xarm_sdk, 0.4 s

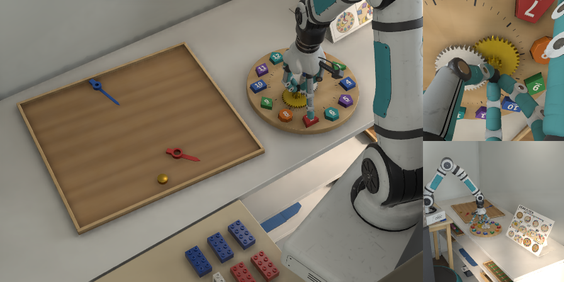R 442 -271 70, 4 -1 -100, 82 57 2, 9, tips 0 -13 146, 97 -32 142, 8 10 146, -6 9 146, -89 -29 145. Base. Camera -101 772 1316, 38 -48 -79, -77 -64 2
arm.set_servo_cartesian([441.8, -271.2, 69.8, 178.6, 1.9, 124.7])
arm.set_gripper_position(46)
arm.move_thumb(0.0, -12.5, 145.6)
arm.move_index(97.4, -31.8, 141.7)
arm.move_middle(7.9, 10.2, 146.2)
arm.move_ring(-6.4, 9.4, 145.7)
arm.move_little(-88.9, -29.2, 144.9)
base.move(0.0, 0.0, 0.0)

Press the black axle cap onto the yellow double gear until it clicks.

arm.set_servo_cartesian([442.8, -272.1, 63.2, 178.5, 1.9, 124.7])
arm.set_gripper_position(0)
arm.move_thumb(0.0, 6.9, 132.9)
arm.move_index(99.5, -32.9, 139.9)
arm.move_middle(-2.2, -5.7, 134.3)
arm.move_ring(2.3, -4.6, 135.0)
arm.move_little(-88.6, -29.1, 145.0)
base.move(0.1, 0.0, 0.0)
